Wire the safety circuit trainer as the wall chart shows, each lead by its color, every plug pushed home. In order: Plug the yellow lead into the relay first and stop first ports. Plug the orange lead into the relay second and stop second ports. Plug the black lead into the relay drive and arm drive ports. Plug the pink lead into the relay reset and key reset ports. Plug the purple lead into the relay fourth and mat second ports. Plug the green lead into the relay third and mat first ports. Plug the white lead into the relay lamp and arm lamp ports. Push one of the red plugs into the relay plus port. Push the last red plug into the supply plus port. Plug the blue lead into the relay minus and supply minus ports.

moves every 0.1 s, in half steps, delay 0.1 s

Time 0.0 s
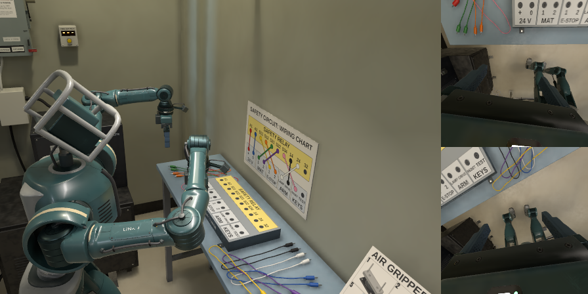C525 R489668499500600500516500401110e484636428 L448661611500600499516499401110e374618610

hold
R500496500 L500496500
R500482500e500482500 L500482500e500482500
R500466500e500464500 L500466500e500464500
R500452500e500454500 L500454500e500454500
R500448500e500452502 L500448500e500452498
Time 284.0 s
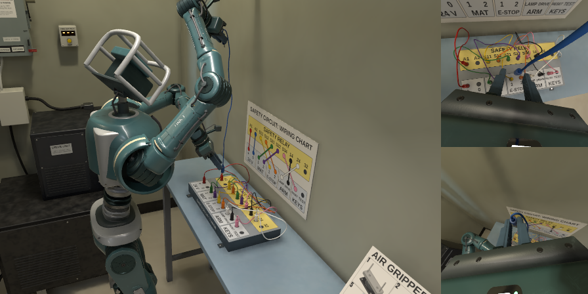C525 R507547584552554566579499439012e498568496 L508676583557582503505500400036e454619653

L512514502
L504504501
R500500500
hold
hold
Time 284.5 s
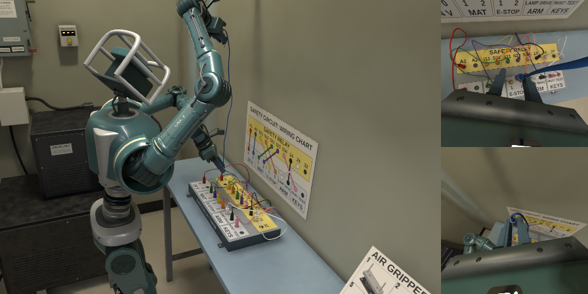C525 R506547584552554566579499439012e498568496 L510679583557582503505500400036e455621653

L502498488
L504498478500500500464
L503498482
hold
hold
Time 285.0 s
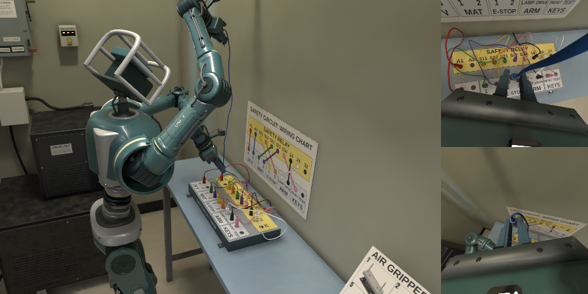C525 R507547584552554566579499439012e498568496 L511679580557582503505500400017e458621650

hold
hold
hold
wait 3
R508514501498498502500 L492504511
R520532503496498501500 L481510527
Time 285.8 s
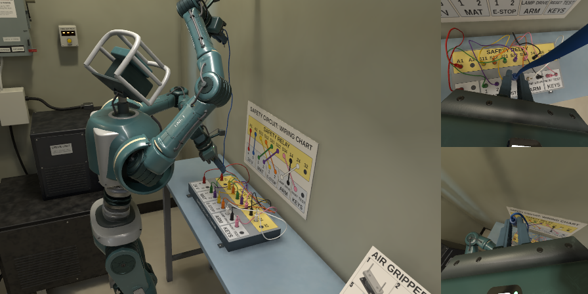C525 R507547584552554566579499439012e498568496 L511679580557582503505500400012e458621650

R535558508495496503500 L467518549
R547578510493494505500e545540483 L456524566e430508553
R555592509493494507500e548548482 L448526576
R555596509491494507500e545552483 L446528580502500500500
R555598511491494507500 L449534574
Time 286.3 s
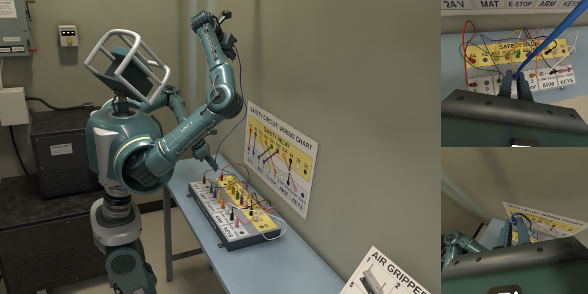C525 R517564586547559565582499442012e508577493 L502683595557582503505500400012e442623662

R557596512491494507500 L458540566
R559598510493494507500 L472554546
R559598510493492507500 L487566528
R559600510491492507500e528556491 L502568514
R557598510491494507500e521548494 L514560511
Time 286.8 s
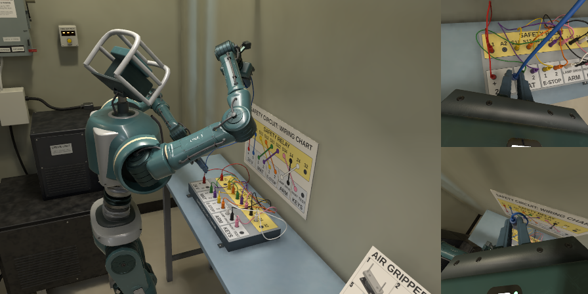C525 R532591589539567563585500448012e519593490 L492696609557582503505500400012e423631670

R557596510493494507500 L526542513
R555598509493494507500 L538526517e521502494
R547600508491494507500 L547518520
R537604506491494505500 L551516523
R524610504493494505500 L551514523
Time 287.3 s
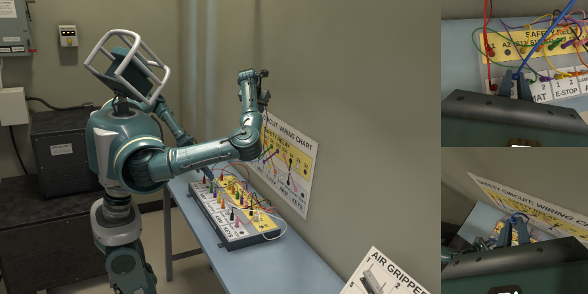C525 R546618591530574560588501453012e524607490 L501707613557582503505500400012e427634668

R514612502493494507500e510552492 L549512521
R510612502491494507500e507544497 L546506518
R508614501491492507500e506550501 L540502517
R508614501493492507500e504554501 L528500513
R510612500493494507500e502548500 L519500507
